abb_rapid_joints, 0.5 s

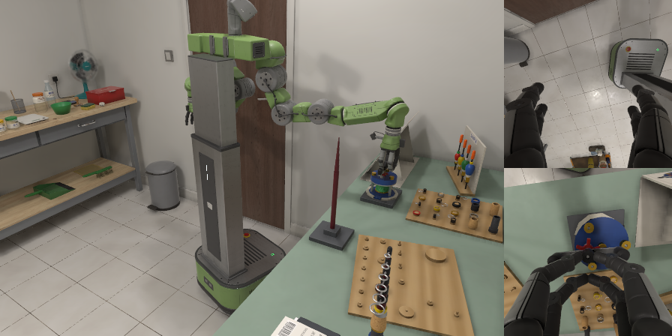R joints 67 25 62 19 49 -133 -31, 295 -698 162, 0 0 -100, 97 23 0, 14, tips 19 -14 147, 18 15 147, -18 6 143, -18 -6 143. L joints 99 -56 91 79 118 150 109, 36 471 124, 0 0 -100, 0 -100 0, 126, tips 18 74 147, 18 -74 147, -18 -74 147, -18 74 147. Torso joints 713. Base. Camera -1017 -1483 820, 55 73 -41, 79 -61 -3
T_ROB_R: MoveAbsJ [66.8,24.6,61.6,18.7,49.1,-132.8,-31.2], vmax, fine, tool0;
T_ROB_R: g_MoveTo 13.6;
T_ROB_R: Set_thumb [18.8,-14.3,146.7];
T_ROB_R: Set_index [18.4,15.3,146.8];
T_ROB_R: Set_middle [-18.4,5.6,143.2];
T_ROB_R: Set_ring [-18.4,-5.6,143.3];
T_ROB_L: MoveAbsJ [99.1,-56.5,90.6,79.2,118.4,149.6,109.3], vmax, fine, tool0;
T_ROB_L: g_MoveTo 126.1;
T_ROB_L: Set_thumb [18.4,74.0,146.6];
T_ROB_L: Set_index [18.4,-74.1,146.5];
T_ROB_L: Set_middle [-18.4,-74.1,146.5];
T_ROB_L: Set_ring [-18.4,74.1,146.5];
Set_torso [713.1];
Set_base [0.0,0.0,0.0];

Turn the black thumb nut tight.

T_ROB_R: MoveAbsJ [67.2,24.3,63.5,16.3,48.2,-131.5,-21.2], vmax, fine, tool0;
T_ROB_R: g_MoveTo 0.0;
T_ROB_R: Set_thumb [18.9,0.4,140.0];
T_ROB_R: Set_index [18.4,-6.8,137.3];
T_ROB_R: Set_middle [-18.4,-5.7,137.9];
T_ROB_R: Set_ring [-18.4,5.7,137.8];
Set_base [-0.1,0.0,0.0];
